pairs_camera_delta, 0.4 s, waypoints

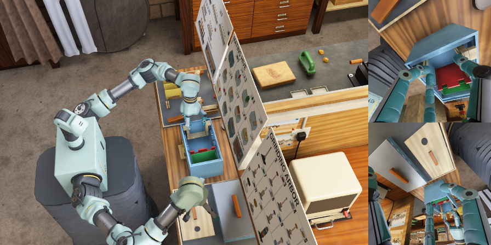R 53 281 1409, 14 27 95, -64 -71 29, 101, tips 0 -109 130, 29 16 146, -29 17 147. L 30 12 1711, 2 74 67, 97 -16 16, 40, tips 0 62 147, 8 -2 146, -11 -6 147. Base. Camera 1527, -7 -60 -80

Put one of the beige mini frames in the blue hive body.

R: position x=+0 y=+0 z=+1 rotation rx=-0.1 ry=-0.3 rz=+0.1 grip=-1 thumb thumb_x=+0 thumb_y=+0 thumb_z=+0 index index_x=+0 index_y=+0 index_z=+0 middle middle_x=+0 middle_y=+0 middle_z=+0 | L: position x=+1 y=+4 z=+5 rotation rx=+3.9 ry=+0.9 rz=-0.9 grip=+26 thumb thumb_x=+0 thumb_y=+20 thumb_z=-5 index index_x=+3 index_y=-17 index_z=+3 middle middle_x=-1 middle_y=-6 middle_z=+1 | base forward=+0 left=+0 turn_left=+0.0
